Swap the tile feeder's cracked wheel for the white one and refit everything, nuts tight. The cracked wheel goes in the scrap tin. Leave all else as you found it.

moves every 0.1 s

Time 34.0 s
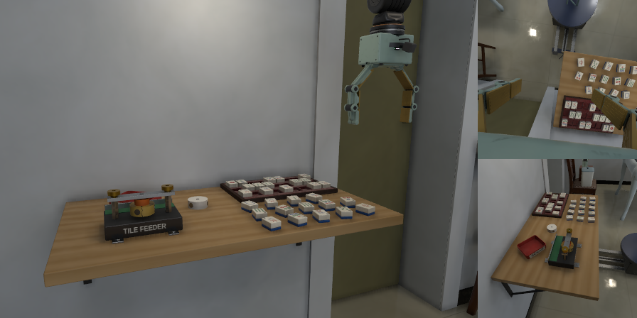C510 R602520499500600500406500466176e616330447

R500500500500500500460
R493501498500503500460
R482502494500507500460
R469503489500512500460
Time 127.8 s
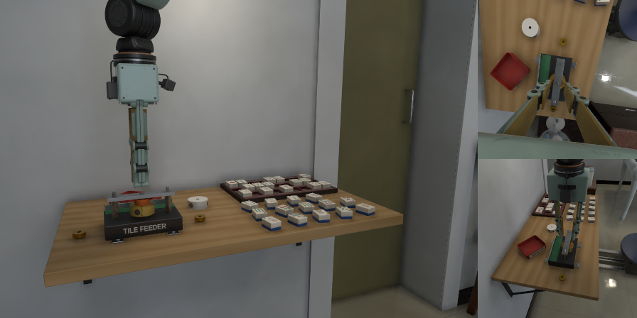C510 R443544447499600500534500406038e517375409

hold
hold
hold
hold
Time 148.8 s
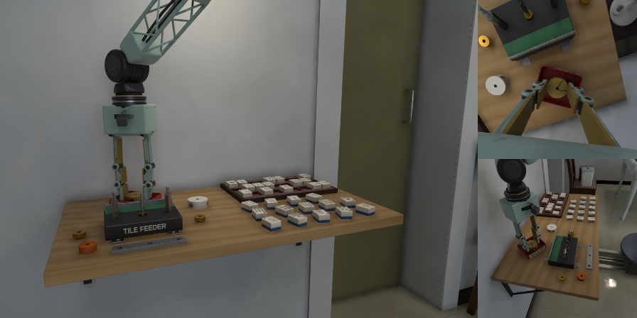C510 R428567490501600499401501515055e512424432

R500506500
R500504500
R500502500
hold
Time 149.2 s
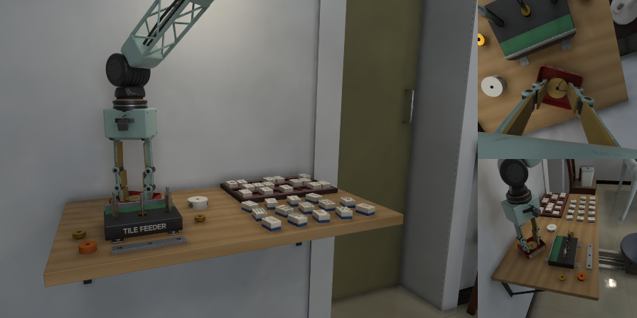C510 R428568490500600500401500515055e512424432

hold
R500501500500500500510
hold
hold
hold
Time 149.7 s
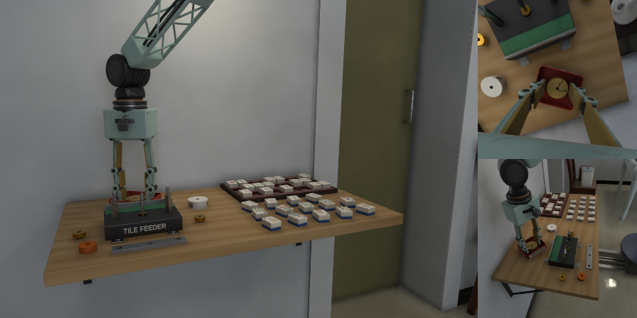C510 R428569490500600500401500515065e512425432

hold
hold
R500498500
R500496500
R500493500
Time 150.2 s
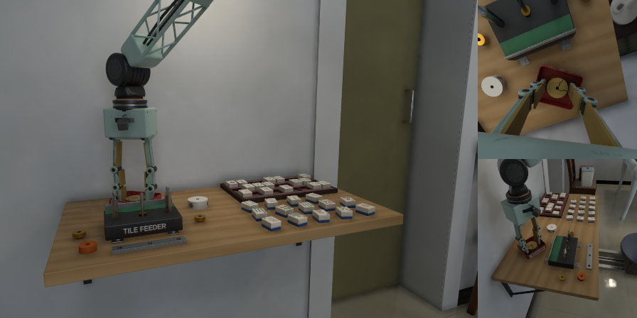C510 R428568490500600500401500515065e512424432

R500491500
R500488500
R501484500
R506476500500503500500
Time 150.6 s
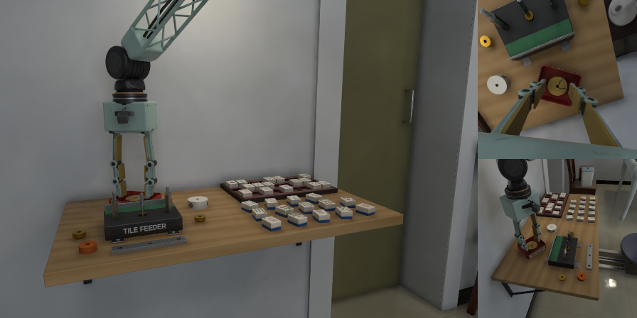C510 R428563490500600500401500515065e512419431

R513471500500508500503
R528477500499517499500
R542489501499525499500
R550496501499529499500
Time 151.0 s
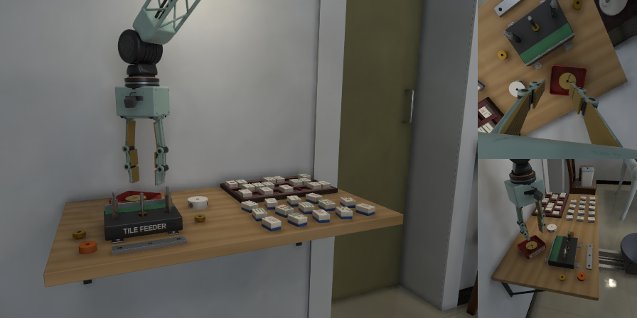C510 R439554490499600501407499538068e518402432

R551498500499530499500
R550499500499530499500
R549501501499529499500
R544507500499530498500
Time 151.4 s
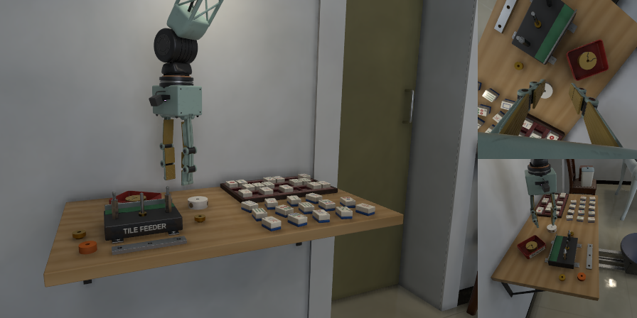C510 R461554489498600501433498574068e528386435

R536515500499530498500
R521519500499524498500
R510518500499516498500
R502512500499508498500
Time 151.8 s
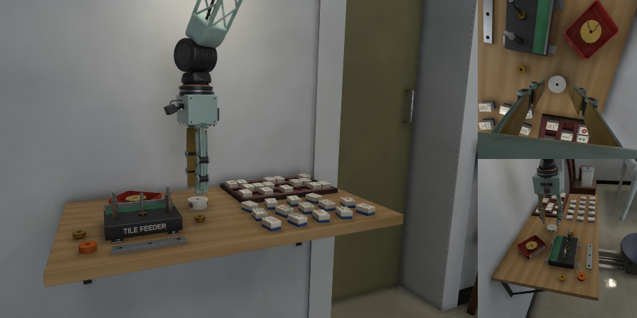C510 R471560489499600500464499593068e530386438

hold
hold
R500500500
hold
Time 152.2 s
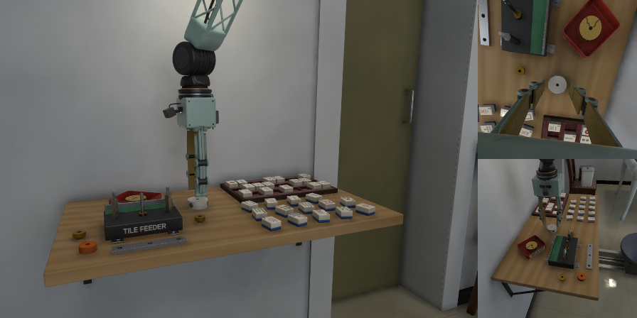C510 R471561489500600500466500594068e530388439

hold
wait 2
R500510500
R500518500
R500519500
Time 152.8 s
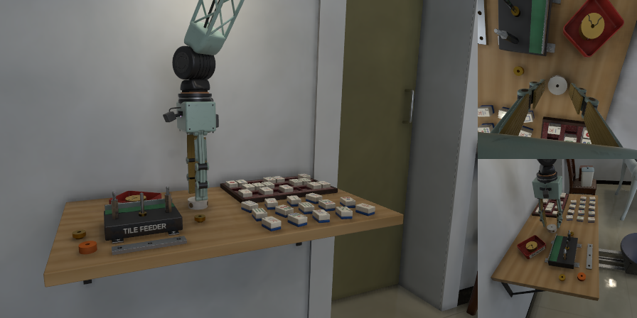C510 R471566489500600500466501594068e529391439

R500511500
R500505500
R500504500
R500502500
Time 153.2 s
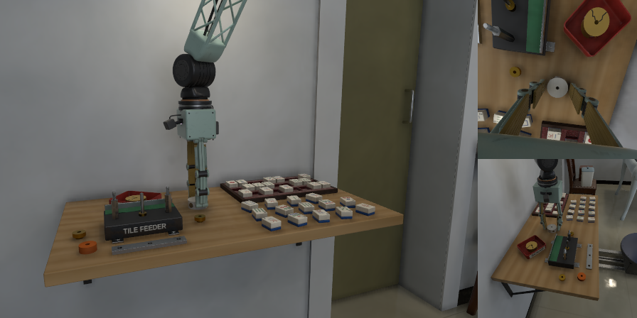C510 R471569489500600500466500594068e528393440

hold
R500500500500500500480
hold
hold
hold
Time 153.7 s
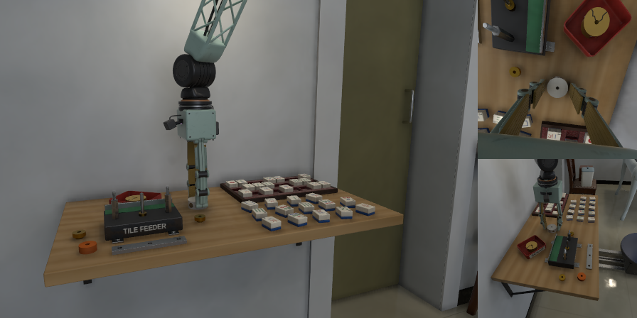C510 R471569489500600500466500594068e528393440

hold
hold
hold
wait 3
R500498500
